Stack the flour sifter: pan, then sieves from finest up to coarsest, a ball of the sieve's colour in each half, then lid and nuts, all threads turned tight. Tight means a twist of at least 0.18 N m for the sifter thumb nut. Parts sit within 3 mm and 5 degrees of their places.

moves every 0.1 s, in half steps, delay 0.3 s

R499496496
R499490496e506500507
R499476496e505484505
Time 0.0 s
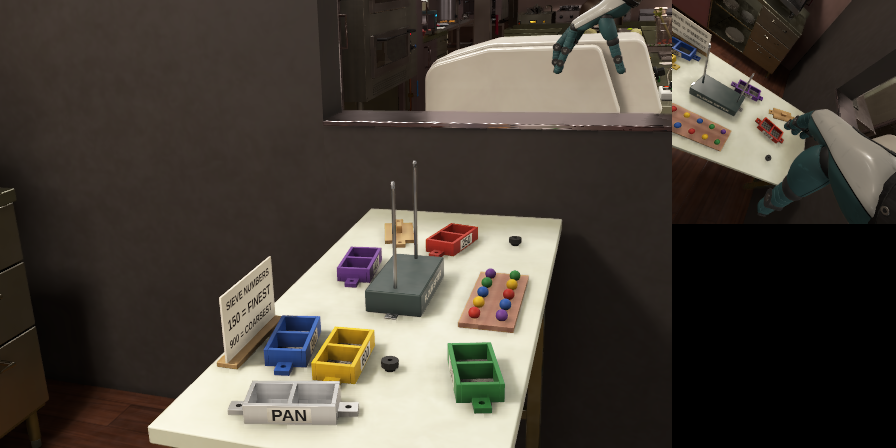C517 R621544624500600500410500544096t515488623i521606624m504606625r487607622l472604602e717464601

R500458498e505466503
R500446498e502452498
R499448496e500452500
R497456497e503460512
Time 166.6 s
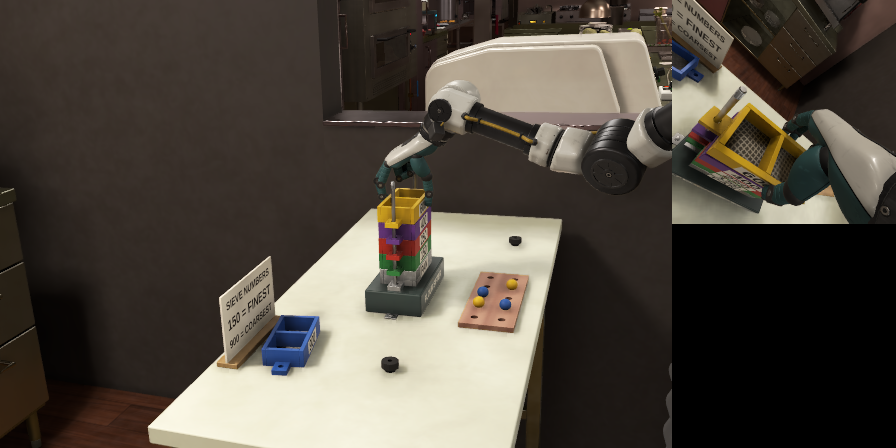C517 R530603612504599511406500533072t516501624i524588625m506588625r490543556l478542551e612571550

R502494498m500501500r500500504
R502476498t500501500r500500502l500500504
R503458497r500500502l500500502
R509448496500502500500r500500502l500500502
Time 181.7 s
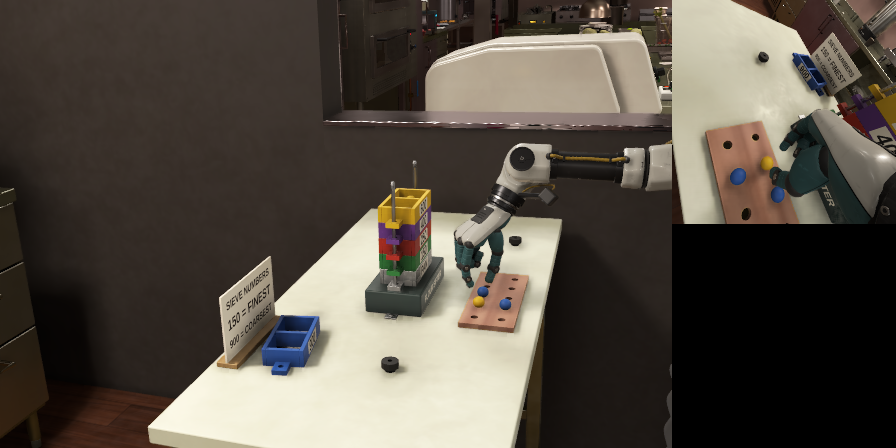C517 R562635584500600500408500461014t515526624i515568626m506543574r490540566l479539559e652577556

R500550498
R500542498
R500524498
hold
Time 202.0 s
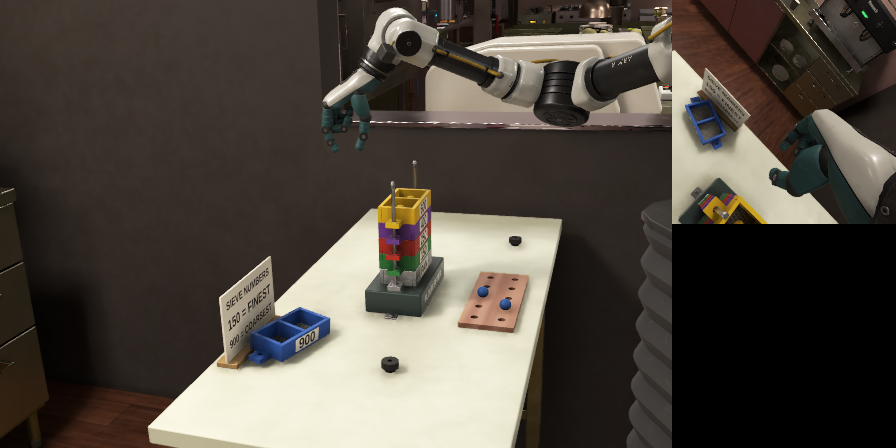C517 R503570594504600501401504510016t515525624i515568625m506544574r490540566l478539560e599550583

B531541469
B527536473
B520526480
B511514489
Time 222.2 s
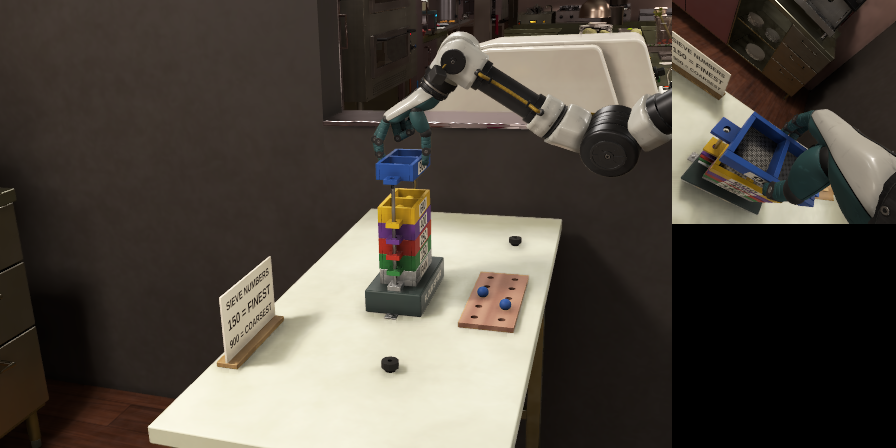C517 R529582608500600500405500532066t516506625i524588626m506588625r490543556l478542551e616569569

R502506498
R502508498
R503506497
R503502497
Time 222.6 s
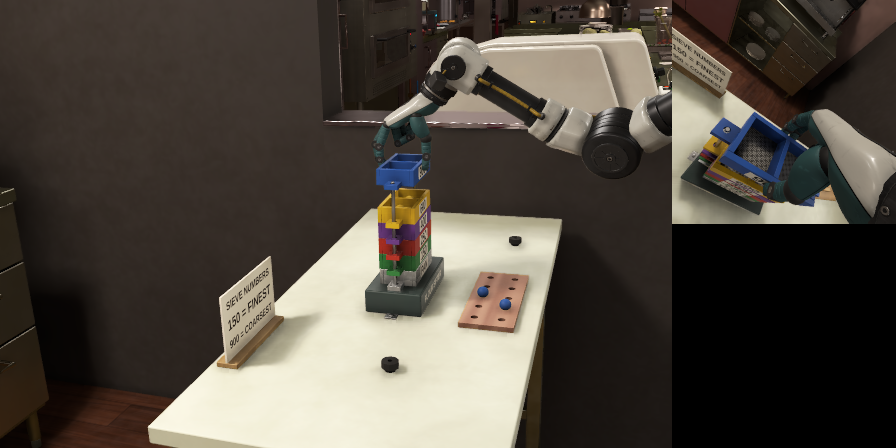C517 R529584608500600499405500532066t516506625i524588626m506588625r490543556l478542551e617570569

hold
hold
R502516498
R502536498
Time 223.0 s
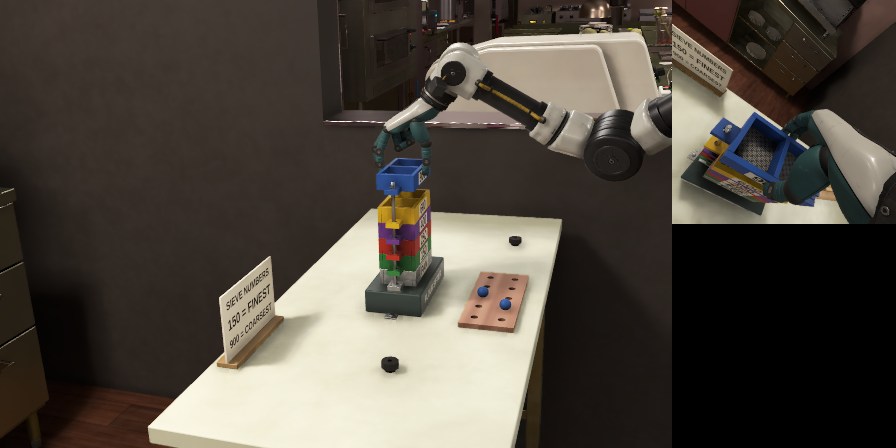C517 R529586609500600499405500532066t516506625i524588626m506588625r490543556l478542551e618570569

R503540495
R503524497
R502510498
hold
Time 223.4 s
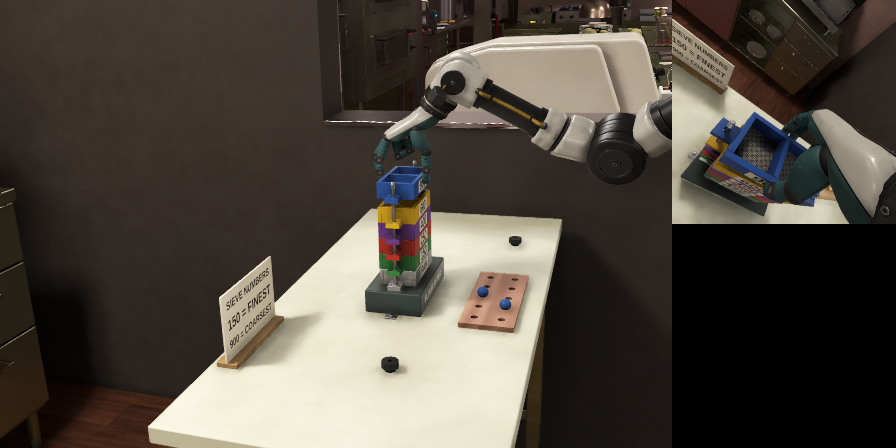C517 R529592608500600499405500532066t515506625i524588626m506588625r490543556l478542551e619572568

hold
Rt500535494
hold
Rt500518499i500491500m500491499
Rt501500500i500501500m500499500
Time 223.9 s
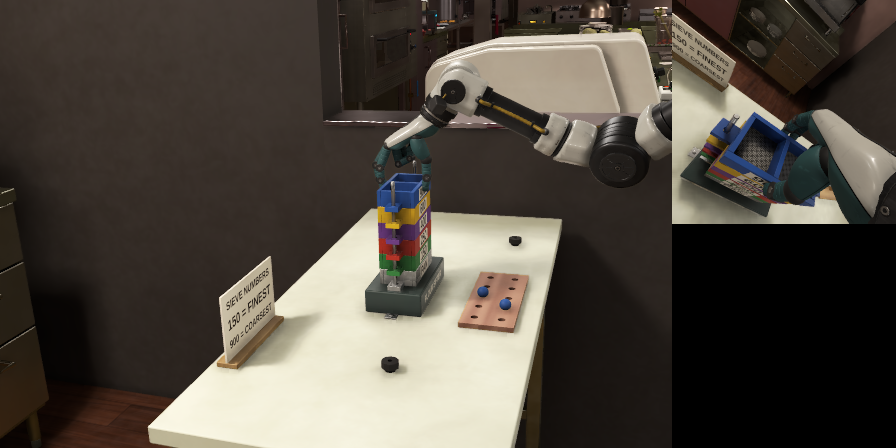C517 R529594608500600500405500532066t515506625i524588626m506588625r490543556l478542551e619573568

Rt501498500i500502500m500502500
Rt501496500i500504500m500504500
Rt501490500i500511500m500510500r500499502l500499501
Rt500489500m500510500r500498506l501498505
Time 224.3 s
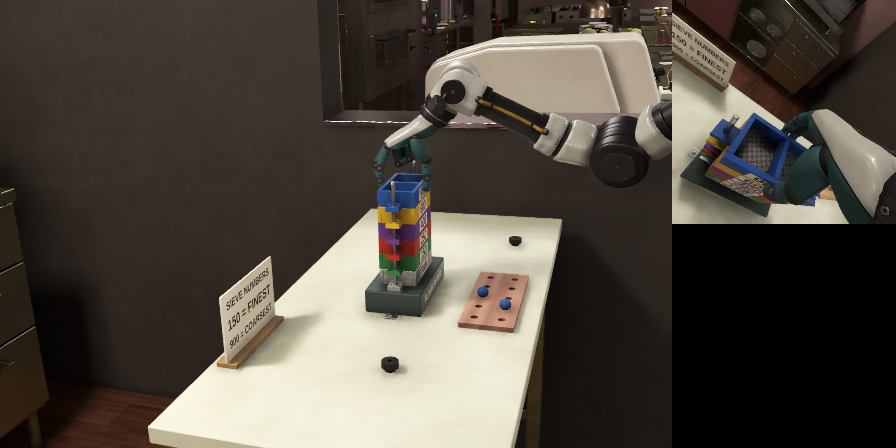C517 R529594608500600500405500532070t515504624i524589626m506589625r490543556l478542551e619573568

Rt500494500i500505500m500506500r500499504l500499504
Rr500497504l501498504
R502486498t500502500r500499505l500499504
R502470498l501499504
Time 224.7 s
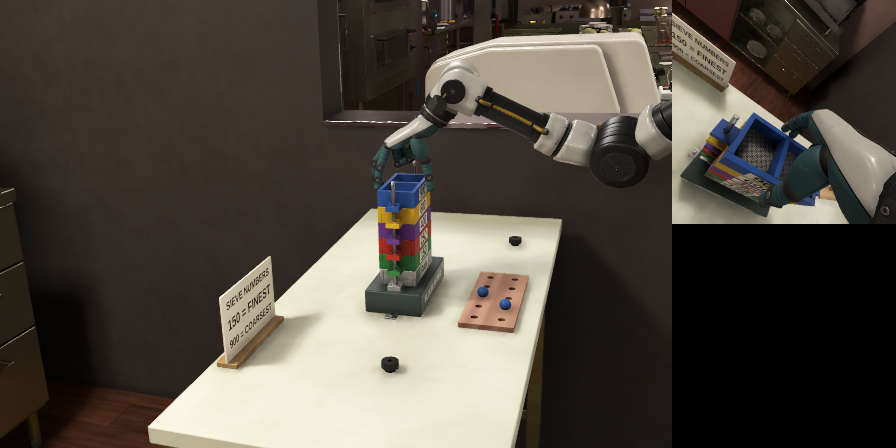C517 R529594608500600500405500532091t515493625i524600626m506599625r490541560l478540554e619573568

R511454494502498500500
R524446489502494500500r500500502
R551452481500490500500l500500501
R579464470498482500500
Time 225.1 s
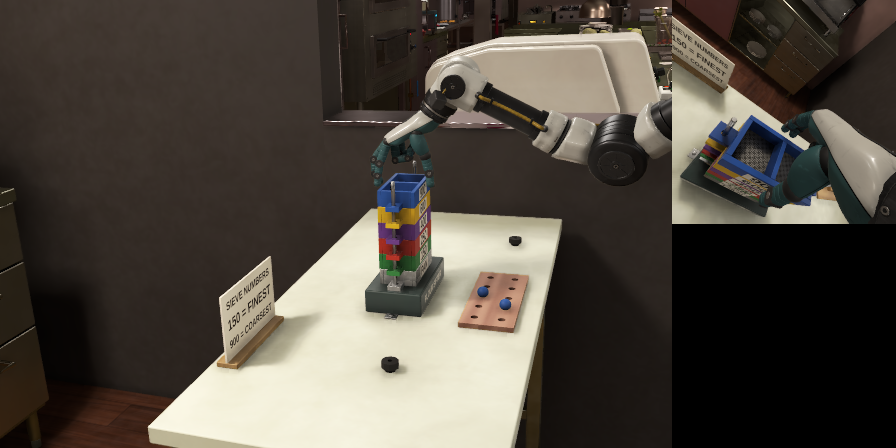C517 R530590608500600500405500532089t515495625i524599626m506599625r490540565l479539559e619572569

R599486464500476500500
R602512463500472500500
R592544463498468498500
R579572466498464498500
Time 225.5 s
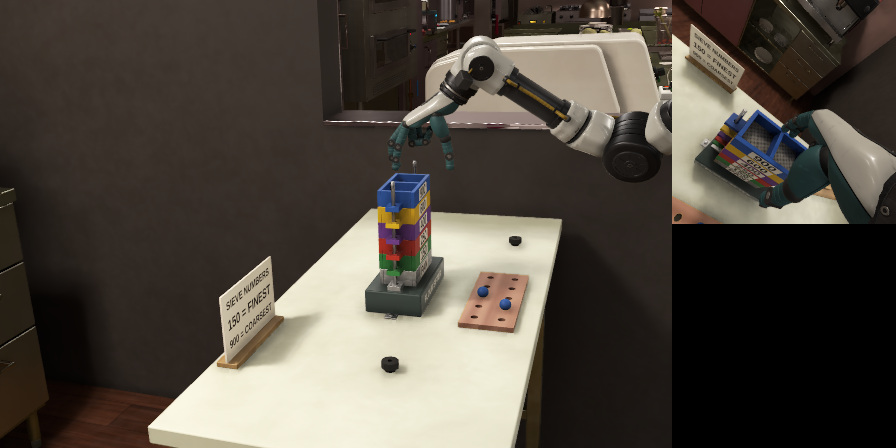C517 R543583604500600501402499522089t515495625i524599626m506599625r490540566l479539560e635573579

R561592472498462498500
R547604479498462500500
R534610486498464500500
R523612491500466500500
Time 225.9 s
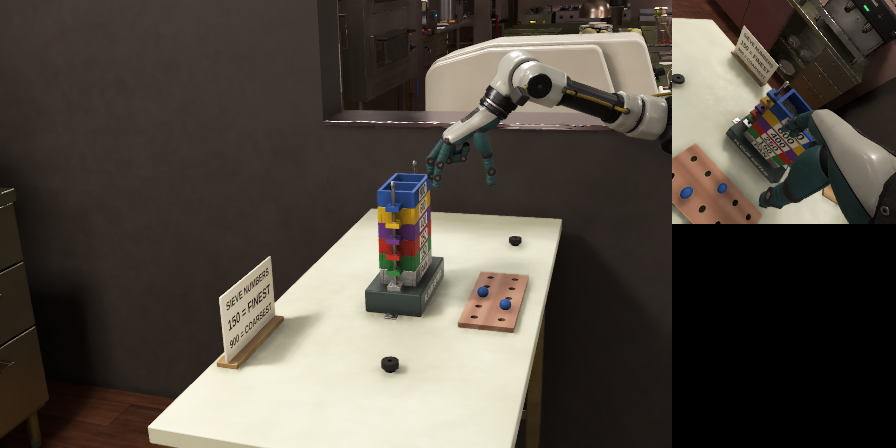C517 R559596598500600501400500498089t515495625i524599626m506599625r490540566l479539560e661564592

R515612493500466500500
R511612494500470500500
R507596494500476500500
R503574497500482500500
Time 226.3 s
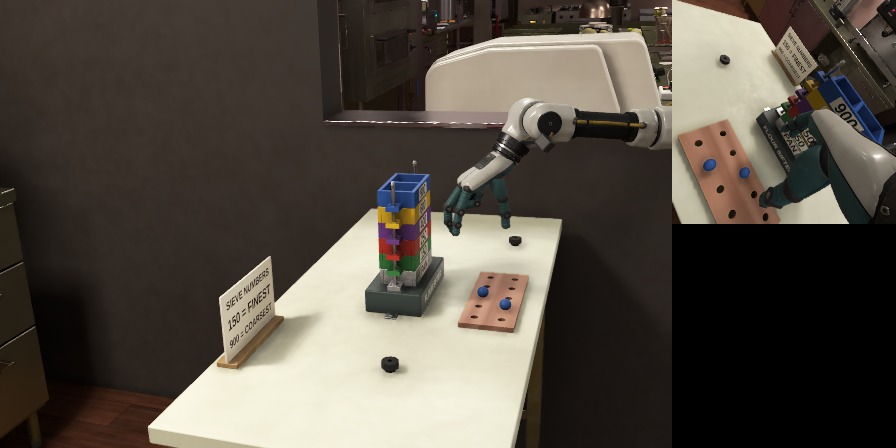C517 R565619596500600500404500474089t515495625i524599626m506599625r490540566l479539560e666571588

R502542498
R502518498502496500500
hold
hold
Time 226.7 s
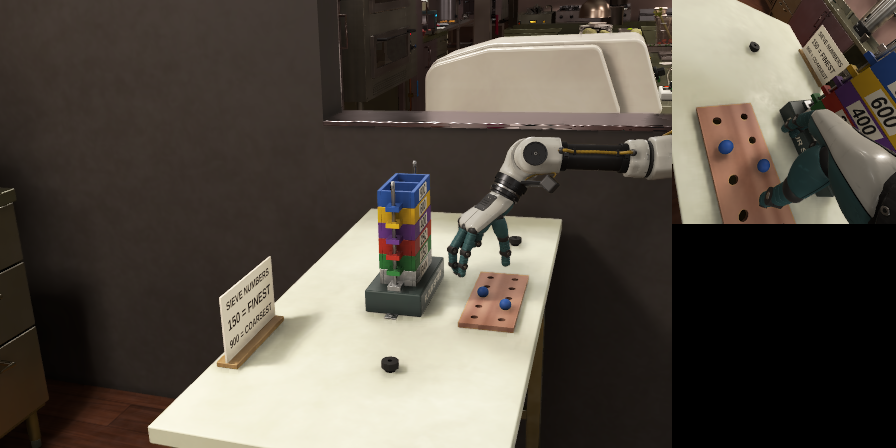C517 R566635595500600500408500461089t515495625i524599626m506599625r490540566l479539560e662579581

hold
Rm500499500
Rt500498500i498502500m499486498
Rt500495499i495505499m498459483
Rt500494499i493506498m499452464
Rt500495499i494504498m501462454
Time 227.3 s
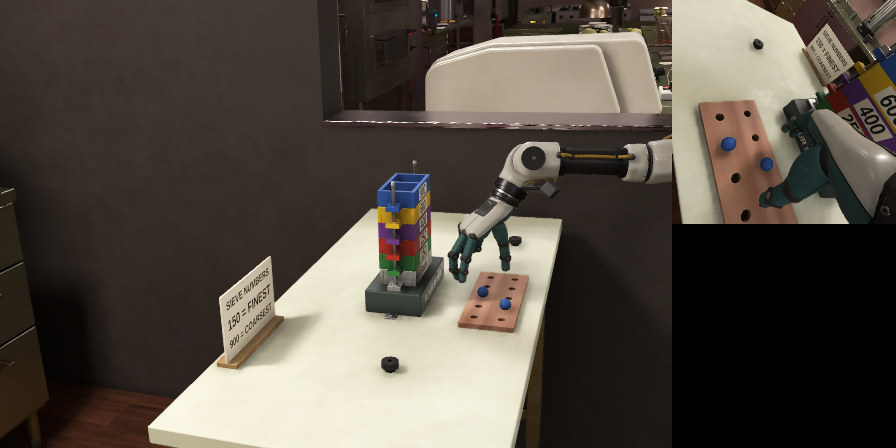C517 R566636595500600500408500461088t515495625i524599626m506598625r490540566l479539560e662579580

Rt500497499i496502499
hold
Rm501499495
hold
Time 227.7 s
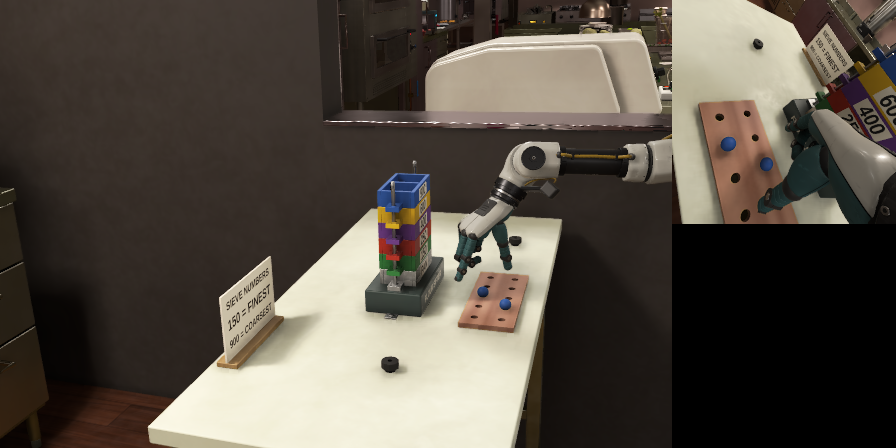C517 R566635595500600500408500461071t515489623i517603625m505546584r490540566l479539560e662579580

R500502498t500515502i500489502
R500512498
R502520498t500513501i500487501
R502522498i500489500
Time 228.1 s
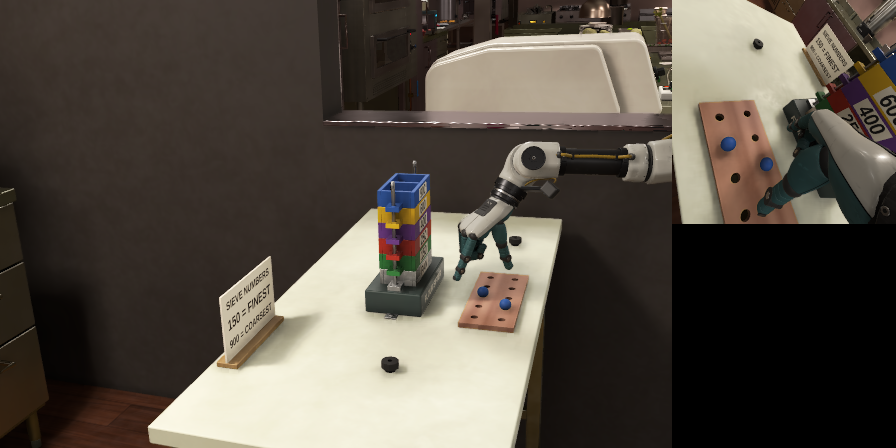C517 R566636595500600500408500461071t515488623i515605624m506543575r490540566l479539560e662579580

R502522498t500506500i500490500
R500522498i500490500
R500522500t500500498i500490500
R500520498t500507499i500489500
